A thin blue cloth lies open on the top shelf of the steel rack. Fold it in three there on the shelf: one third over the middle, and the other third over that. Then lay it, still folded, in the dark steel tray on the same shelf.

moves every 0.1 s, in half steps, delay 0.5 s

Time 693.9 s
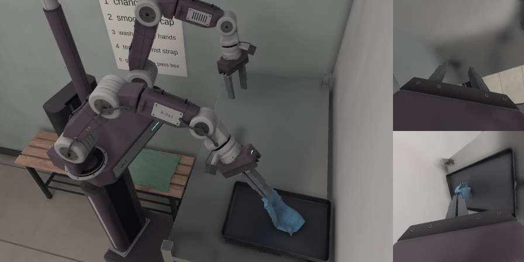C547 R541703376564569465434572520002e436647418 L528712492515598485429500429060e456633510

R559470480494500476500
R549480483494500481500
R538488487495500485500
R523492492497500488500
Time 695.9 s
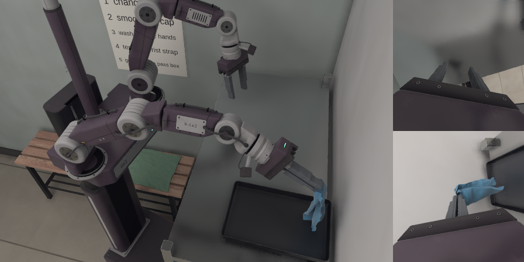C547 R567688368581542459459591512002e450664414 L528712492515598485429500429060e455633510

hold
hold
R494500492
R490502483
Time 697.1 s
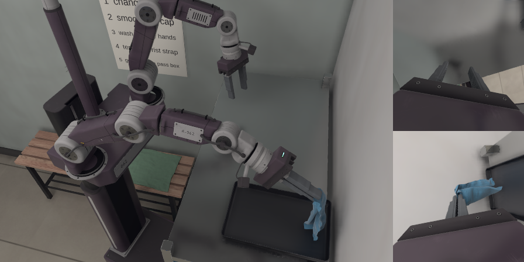C547 R565691361581542459459591512002e449663410 L528712492515598485429500429060e455633510

R478516538502506510500
R476512535504506509500
R479510527503504507500
R484506518502504505500
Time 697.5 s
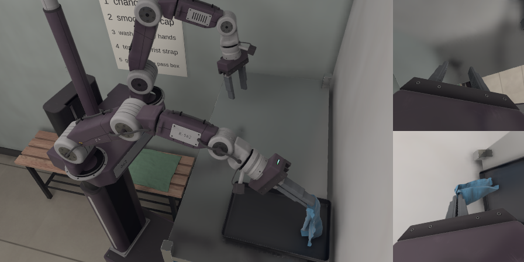C547 R562696364579545460456589513002e447660412 L528712492515598485429500429060e455633510

R491504509
hold
hold
hold
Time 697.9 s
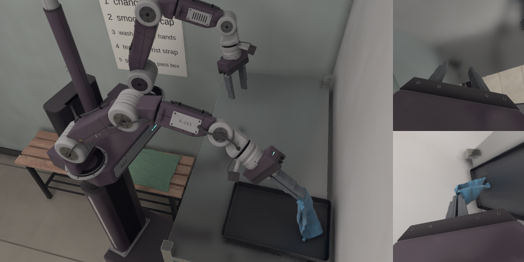C547 R558700371575551458451585517002e445656416 L528712492515598485429500429060e456633510

hold
R485502506502502504500
R472506515503504507500
R455514527505506511500
R438522534505510517500
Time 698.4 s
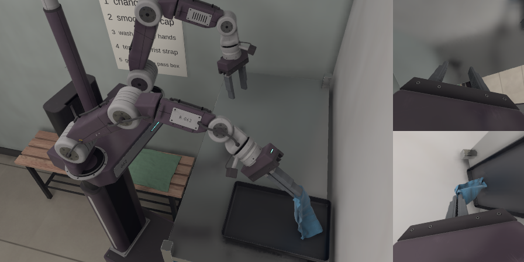C547 R557700372574552457450585518002e445656417 L528712492515598485429500429060e456633510

R433526536507512521500
R431530537509512520500
R434536534511510519500
R433540527508510518500
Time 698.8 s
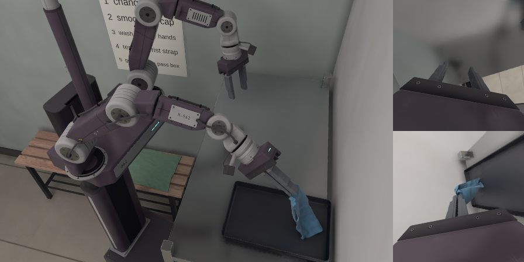C547 R552702375570556456447582521002e443653419 L528712492515598485429500429060e455633510

R434544523508510518500
R437548521510510517500 L497498499
R443552519510510517500
R448554516510508517500
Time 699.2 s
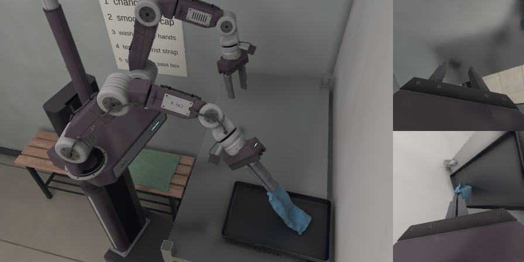C547 R538709383557569455437572531002e438647423 L528712492515598485429500429060e456633510

R461556511510504517500
R474556505509502516500
R488554499508500512500
R497550497506500508500
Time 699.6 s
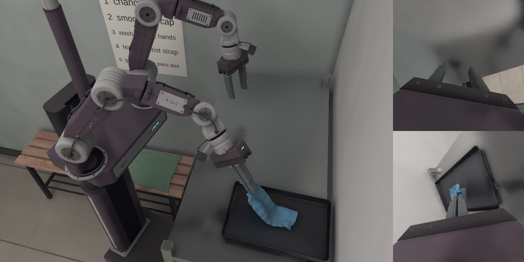C547 R527718387546577456432563538002e435645425 L528712492515598485429500429060e456633510

R500536496504500505500
R501522497502500504500
R499508498
hold
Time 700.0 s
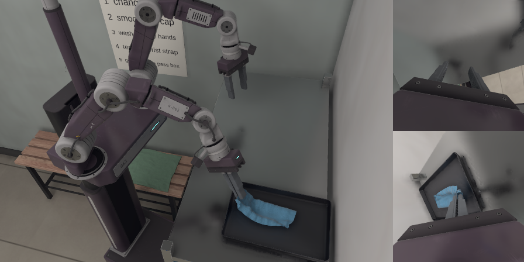C547 R522730389537584460427553543002e438648424 L528712492515598485429500429060e456633510

hold
hold
hold
R497496499500500500519
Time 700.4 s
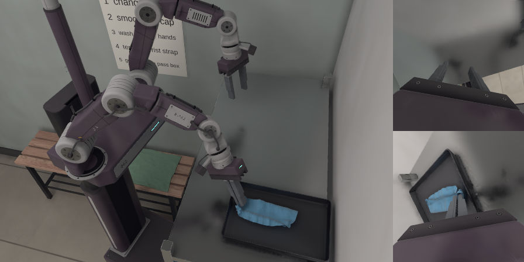C547 R522736388534586461425550544002e441651423 L528712492515598485429500429060e456633510

R496492500
R495490502
R493492503
hold
R496496500
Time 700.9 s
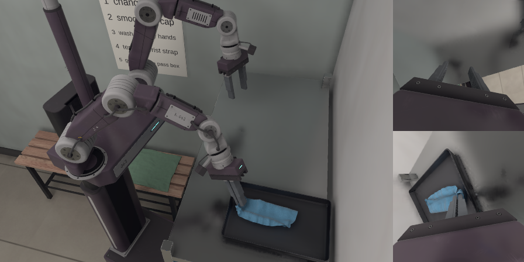C547 R522736388534586461425550544002e441651423 L528712492515598485429500429060e456633510

hold
hold
hold
hold
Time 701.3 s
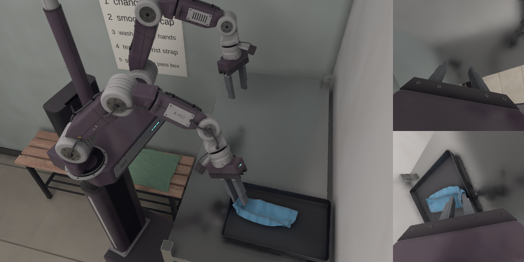C547 R522735388534586461425550544021e441650423 L528712492515598485429500429060e456633510

R495492502
R491484504
R484472507
R478460510502500499528
R475448513
R474440516500500500500
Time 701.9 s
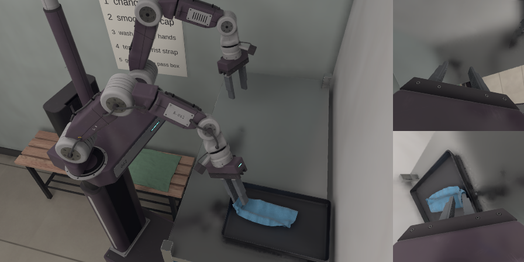C547 R522734388534586461425550544021e440649423 L528712492515598485429500429060e456633510

R473438518
R474440520
R480452515
R486468508
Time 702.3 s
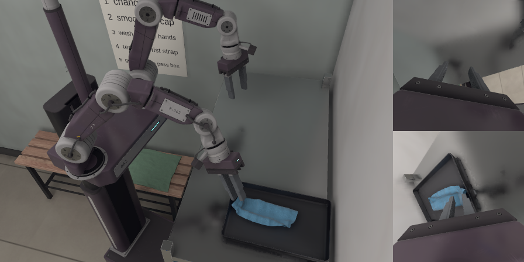C547 R518726391535586462426550544026e435645425 L528712492515598485429500429060e456633510

R493484503
hold
hold
hold
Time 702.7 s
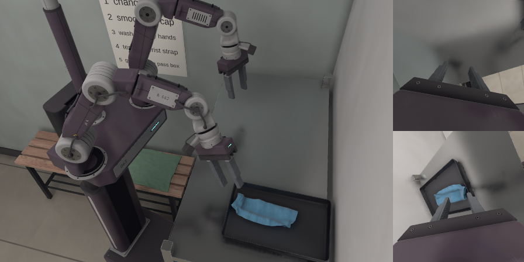C547 R514715394535585461425550544049e428640427 L528712492515598485429500429060e456633510

hold
R496498500
hold
hold
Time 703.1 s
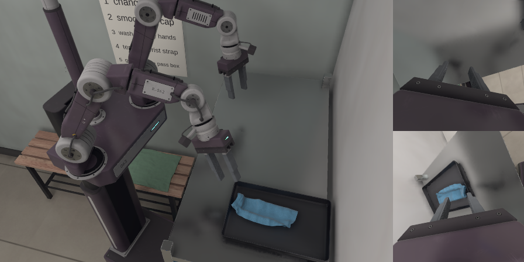C547 R513712395535586462425550544049e427640427 L528712492515598485429500429060e456633510

hold
hold
hold
hold
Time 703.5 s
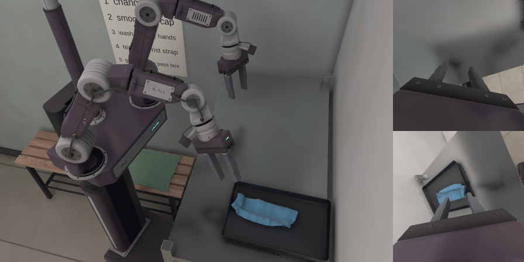C547 R513712395535586461425550544049e427640427 L528712492515598485429500429060e456633510

hold
hold
hold
hold
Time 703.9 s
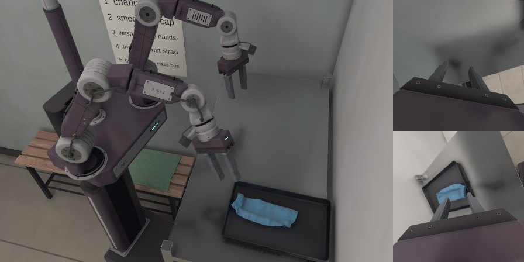C547 R513712395535586461425550544049e427640427 L528712492515598485429500429060e456633510

done
